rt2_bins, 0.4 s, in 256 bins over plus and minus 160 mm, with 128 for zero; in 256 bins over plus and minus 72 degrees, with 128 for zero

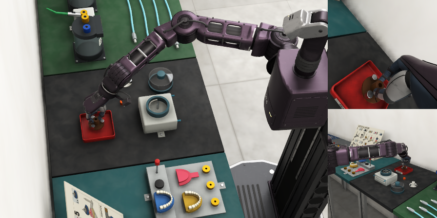R 672 -89 53, 0 0 -100, 95 31 0, 6, tips 12 27 104, 13 52 105, 6 38 52, -8 35 47, -18 35 43. Base. Camera 592 980 1566, -8 -58 -81, -100 9 3

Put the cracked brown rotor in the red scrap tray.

0 128 128 116 128 128 128 255 128 128 128 128 128 128 128 128 128 128 128 128 128 128 128 128 128 128
